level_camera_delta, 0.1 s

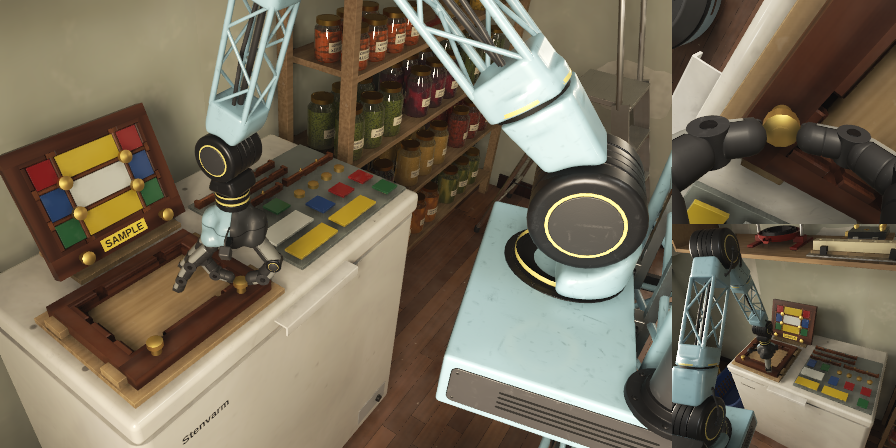R -155 732 823, 0 100 -1, -100 0 8, 20, tips 0 -24 158, 30 108 169, 0 19 160, -30 115 165. Base. Camera 1649, 2 58 81, 100 -4 0

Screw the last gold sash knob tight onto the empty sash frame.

R501501499501557499485t500509496i500496503m500488494r500498502 B500500500
